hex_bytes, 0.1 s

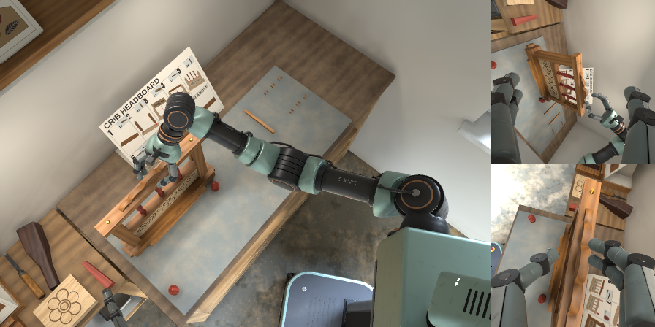R -253 1009 350, -42 80 -43, -87 -21 45, 37, tips 0 -28 145, 12 27 147, -12 27 146. L -263 929 6, -45 58 68, -32 -82 48, 126, tips 0 75 145, 12 -74 147, -12 -74 147. Base. Camera 1415, 0 93 36, 100 0 0

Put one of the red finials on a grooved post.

8557B086F8267DC69EB3F800800800800800800800800800800800800800800800000800800800800800800800800800800800800
